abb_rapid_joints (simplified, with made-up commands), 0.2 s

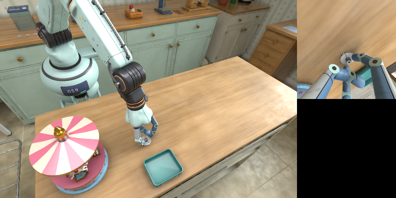R joints -19 33 89 -5 33 2, 560 200 25, 24 9 -97, 91 33 26, 33, tips 0 29 102, 20 12 147, -19 11 147. Torso joints 225. Base. Camera 842 59 548, -62 33 -71, 45 89 3
MoveAbsJ [-18.9,32.9,89.5,-4.9,33.4,2.2], v10, fine, tool0;
g_MoveTo 33.5;
Set_thumb [0.0,28.8,102.3];
Set_index [19.7,11.7,146.6];
Set_middle [-19.5,11.3,146.6];
Set_torso [225.1];
Set_base [0.0,0.0,0.0];

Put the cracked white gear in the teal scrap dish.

MoveAbsJ [-18.9,33.3,89.6,-4.9,32.9,2.2], v30, fine, tool0;
g_MoveTo 33.3;
Set_thumb [0.0,28.7,102.3];
Set_index [19.9,10.9,146.6];
Set_middle [-19.4,11.2,146.7];
Set_base [-0.1,0.2,0.0];
